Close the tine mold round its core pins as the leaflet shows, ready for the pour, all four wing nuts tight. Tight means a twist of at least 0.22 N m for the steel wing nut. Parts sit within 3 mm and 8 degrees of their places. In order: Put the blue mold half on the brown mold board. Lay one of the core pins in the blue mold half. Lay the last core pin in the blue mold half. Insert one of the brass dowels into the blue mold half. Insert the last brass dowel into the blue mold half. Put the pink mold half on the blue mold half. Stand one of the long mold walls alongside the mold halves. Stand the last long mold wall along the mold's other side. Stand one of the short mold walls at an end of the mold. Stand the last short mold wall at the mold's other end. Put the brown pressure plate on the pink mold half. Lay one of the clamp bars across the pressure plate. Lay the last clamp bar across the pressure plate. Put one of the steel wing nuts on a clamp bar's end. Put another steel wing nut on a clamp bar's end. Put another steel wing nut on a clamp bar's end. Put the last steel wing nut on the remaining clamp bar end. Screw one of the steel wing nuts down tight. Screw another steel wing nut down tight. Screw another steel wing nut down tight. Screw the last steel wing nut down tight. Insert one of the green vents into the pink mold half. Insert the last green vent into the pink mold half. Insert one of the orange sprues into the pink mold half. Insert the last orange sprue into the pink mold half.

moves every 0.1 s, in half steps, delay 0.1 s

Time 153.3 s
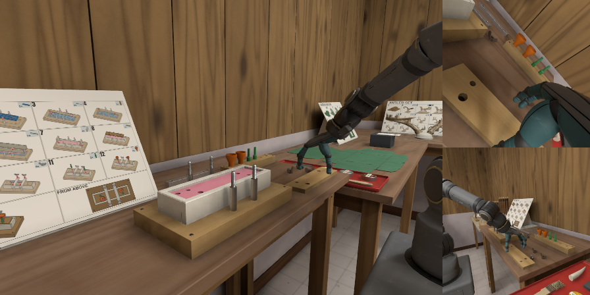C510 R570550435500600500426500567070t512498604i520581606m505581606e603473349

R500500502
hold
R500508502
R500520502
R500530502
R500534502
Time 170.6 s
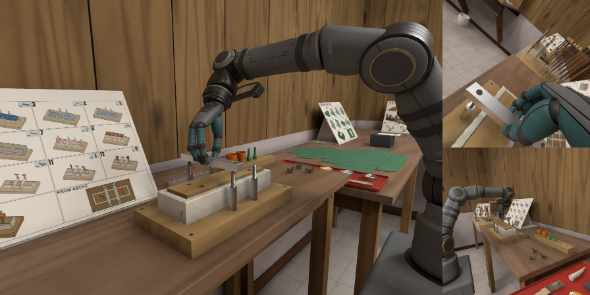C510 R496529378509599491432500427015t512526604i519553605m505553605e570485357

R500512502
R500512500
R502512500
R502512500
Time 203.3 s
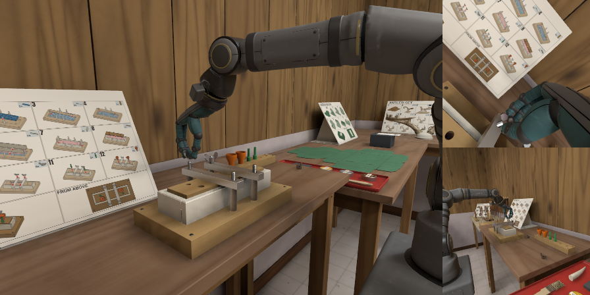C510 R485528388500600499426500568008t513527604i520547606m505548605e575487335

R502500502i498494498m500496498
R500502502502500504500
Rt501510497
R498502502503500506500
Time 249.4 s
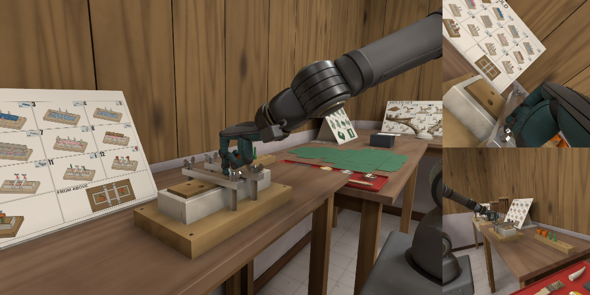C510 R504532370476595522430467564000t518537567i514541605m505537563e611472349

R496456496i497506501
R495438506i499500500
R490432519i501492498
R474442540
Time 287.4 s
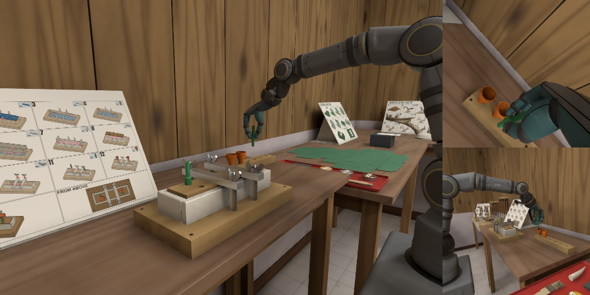C510 R527527452500600501426499567007t512529604i520548605m505549605e601476380

R478470361
R478472361
R476478361
R476486361e508504400
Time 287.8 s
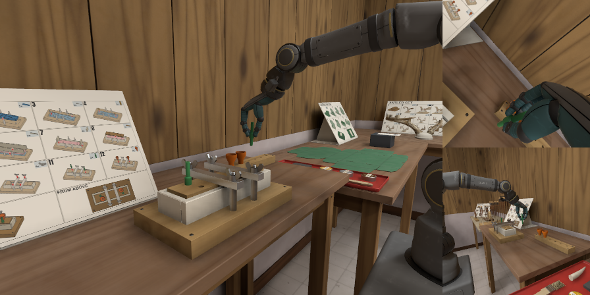C510 R523522427500600501426499567007t512529604i521548605m505549605e603472361

R478502365
R481520371498502498500
R485534396
R489544431
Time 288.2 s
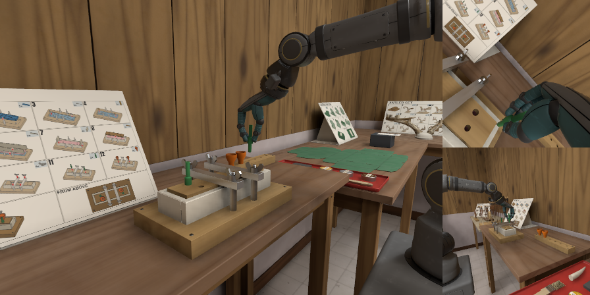C510 R519523403500600501426499568007t512529604i521548605m505549605e605473344

R494540465
R497526488
hold
hold
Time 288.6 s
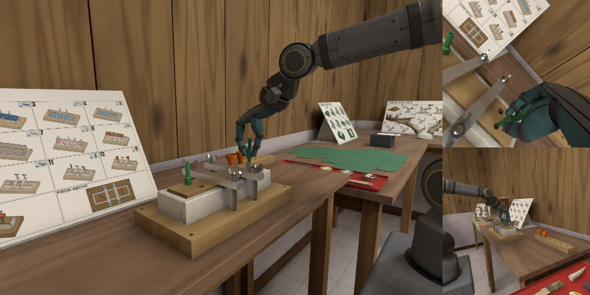C510 R518529396500600501427500568007t512529604i521548605m505549605e606475339

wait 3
R500498504
hold
R500500504
hold
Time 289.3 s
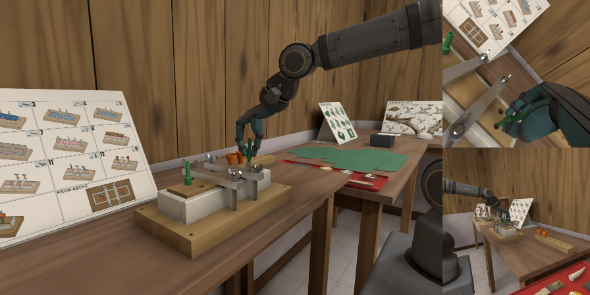C510 R518529396500600500426500568007t512529604i521548605m505549605e606475340

hold
R500500504498500500500
R500502504496500496500
R498506504494500495500
R498510504
R500512502
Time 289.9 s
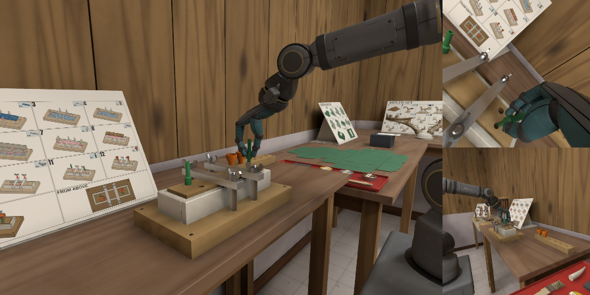C510 R518530397502600499426502568007t512529604i521548605m505549605e605474341

R500514502t502508497i498495498
R500514502
R500514502
R500512502
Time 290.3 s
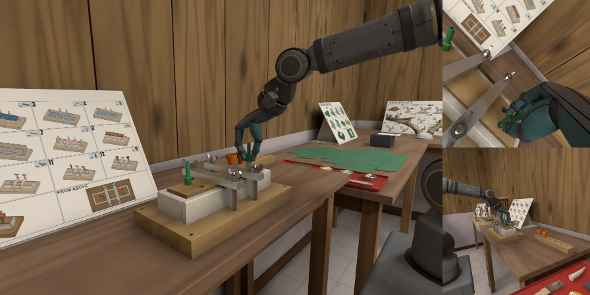C510 R518532397502600498427503568007t513529604i520548605m505549605e604474342

R500512502t501505499i499496499m500498500
R500512502
R500514502
R500514502
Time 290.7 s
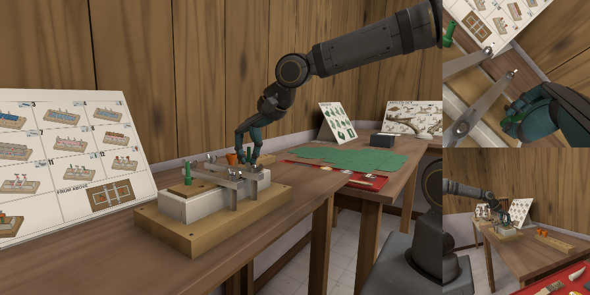C510 R518534397503600498427503568008t513528604i520548605m505549605e604474343

R500514502
R502510502
hold
Rt501507498m500498499
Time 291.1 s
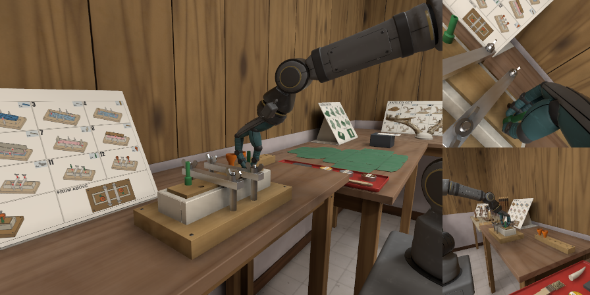C510 R518536397502600498427503568008t513528604i519548605m505549605e604474343

Rt501508498
Rt501509497m500497498
R500502502i499495498
Rm500497499
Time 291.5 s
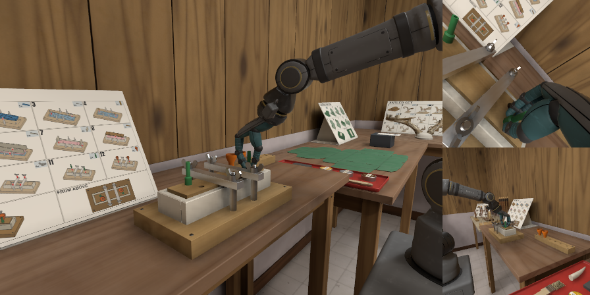C510 R518537397502600498426503568007t513529604i519548605m505549605e604474343

hold
Rt500507498i500496499
R500500502t500503500i500499500m500499500
Rt500499500i500501500m500501500
R500498502t500499500
R500494502t500498500i499502500m500502500
R500478502t500498500i500503500m500503500
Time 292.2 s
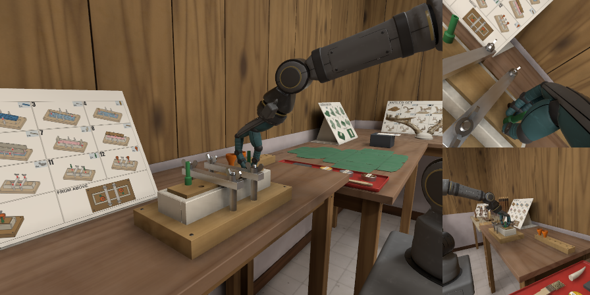C510 R518537397502600498427503568010t513527604i520549605m506550605e604474343

R500458502t500495500i500506500m500506500
R502432502t500490500i500512500m500511500
R500410502500502500500t500485500i500516500m500515500
R501406508500504500500t500487500i500513500m500513500
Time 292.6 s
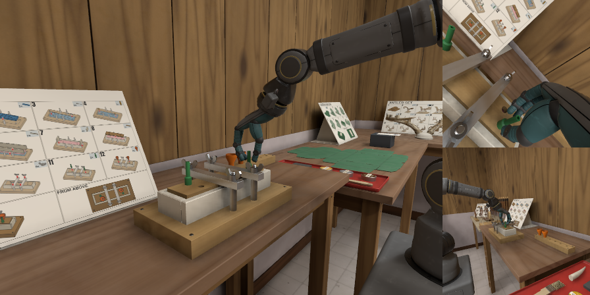C510 R518530397502600498427503568022t512522604i520556605m506557605e605474342

R500418520500506500500
R499446550500508500500i500503500
R496474582502510500500
R490500614502514500500
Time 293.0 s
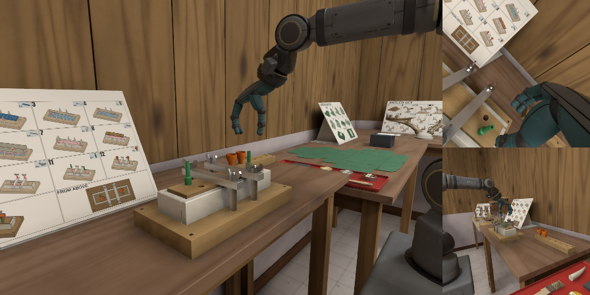C510 R518516400502600498429503570047t512510604i520569605m506569605e604474344

R486516633502518502500
R481528641502520502500
R479532645502520502500
R477540644504518502500
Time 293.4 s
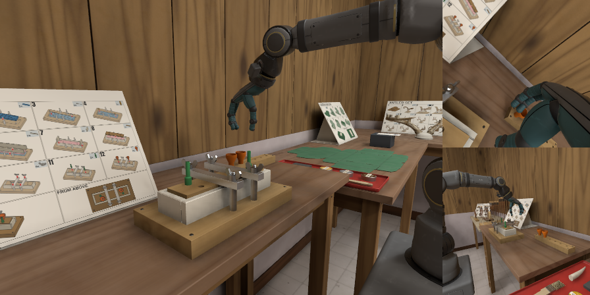C510 R516517421502600498436503577047t512509604i520569605m506570605e601472363

R476546640504516502500
R479558627504514502500
R483568609502510502500
R488570573
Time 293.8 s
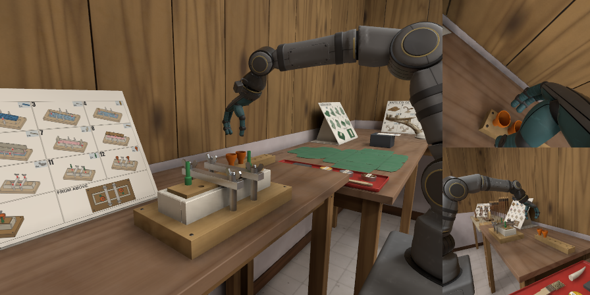C510 R512525445501600499444501583047t512509604i520569605m506570605e596479386

R494562542e490524535
R496542516
hold
hold
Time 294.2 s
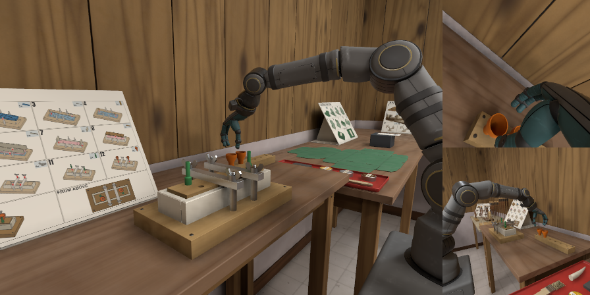C510 R510536455500600499446501584047t512509604i520569605m506570605e593484394

hold
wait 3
R500498498
hold
hold
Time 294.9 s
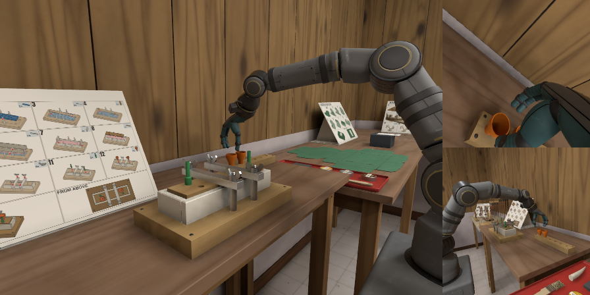C510 R510536455500600500446500584047t512509604i520569605m506570605e593484394

hold
R500514502
R500528502
R500538500
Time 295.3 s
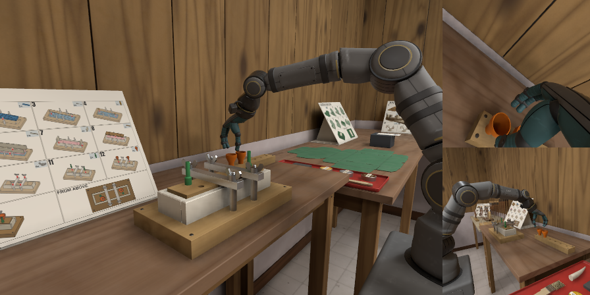C510 R510537455500600500446500584047t512509604i520569605m506570605e593484394

R502536500
R502524500
hold
hold
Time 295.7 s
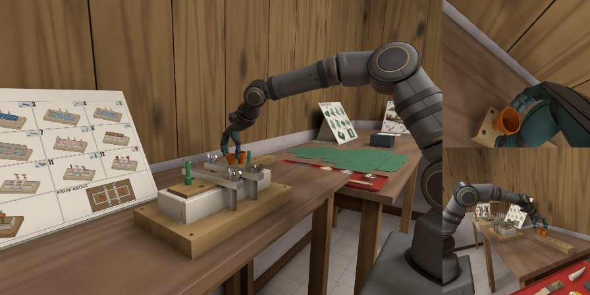C510 R510543455500600500446500584047t512509604i520569605m506570605e593485394

hold
Rt500504500i500497500m500497500
Rt500506500i500495500m500495500
Rm500495500
Rt500505500i500495500m500495500
Rt500504500i500495500m500495500
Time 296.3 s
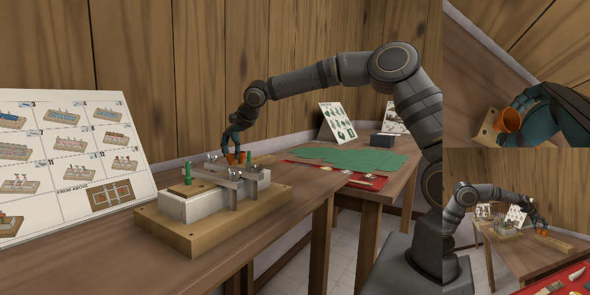C510 R510543455500600500446500584039t512514604i520565606m506565605e593485394

Rt500504500i500494500m500495500
Rt500504500i500494500m500495500
Rt500499500i500499500m500495500
Rt501503499i500498499m500499499
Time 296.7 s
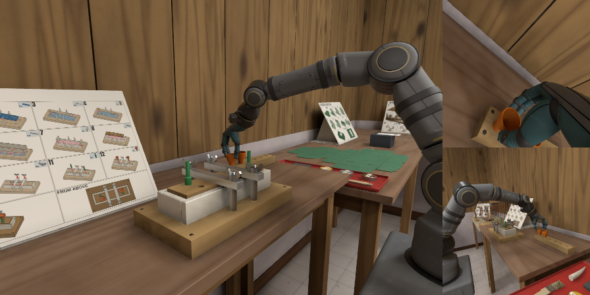C510 R510543455500600500446500584031t512516605i520560606m506560605e593485394

Rt501508499i500496499m500499499
Rt501510498m500498499
Ri500495499
R500496500m500496499
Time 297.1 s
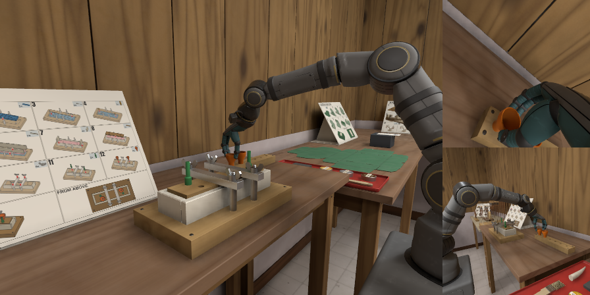C510 R510543455500600500446500584030t513517604i520560605m506560605e593485394

R500478500t500508499i499494499
R500452500
R500418498
R499396492
